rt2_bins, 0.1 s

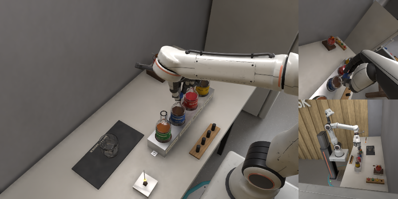R 434 -89 230, -3 -3 -100, 20 -98 2, 18, tips 22 46 176, 34 83 178, 9 86 177, -14 61 80, -31 59 72. Base. Camera 118 483 916, 42 -52 -74, -79 -61 -3

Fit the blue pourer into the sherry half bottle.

0 128 128 128 128 128 128 250 128 130 126 128 126 127 128 127 126 128 128 128 128 128 128 128 128 128
